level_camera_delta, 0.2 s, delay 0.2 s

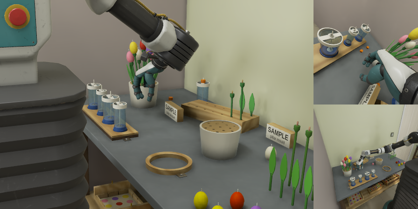R -38 438 1571, -1 100 0, -71 0 70, 31, tips 15 24 125, 24 70 125, 6 70 125, -10 40 66, -21 40 60. Base. Camera 523, 0 29 96, 100 -1 0

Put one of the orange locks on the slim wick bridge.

R499503504500500500499t500500500i500500499m500500499r499500500l500500500 B574480434
